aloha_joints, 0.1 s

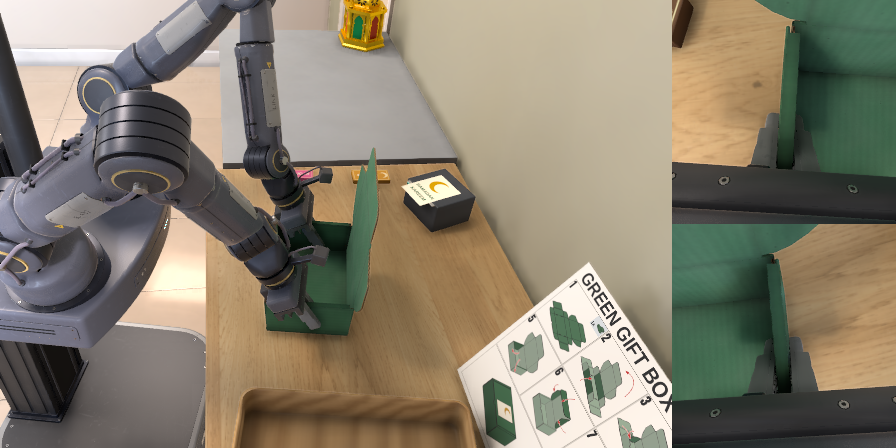R joints 1 45 12 119 -115 31 110, 496 -128 40, 50 2 -87, 2 -100 -1, 10. L joints -8 50 8 117 -114 34 119, 489 96 25, 50 2 -87, 3 -100 0, 9. Torso joints 467. Base. Camera 507 -795 842, 1 76 -65, 99 6 9
[-0.145, 0.869, 0.143, 2.050, -1.996, 0.593, 2.081, 0.08, 0.015, 0.786, 0.212, 2.072, -2.015, 0.537, 1.921, 0.09, 0.467, 0.000, 0.000, 0.000]

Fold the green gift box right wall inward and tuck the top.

[-0.142, 0.871, 0.143, 2.052, -2.007, 0.589, 2.078, 0.00, 0.000, 0.791, 0.204, 2.063, -1.984, 0.547, 1.905, 0.00, 0.467, 0.000, 0.000, 0.000]
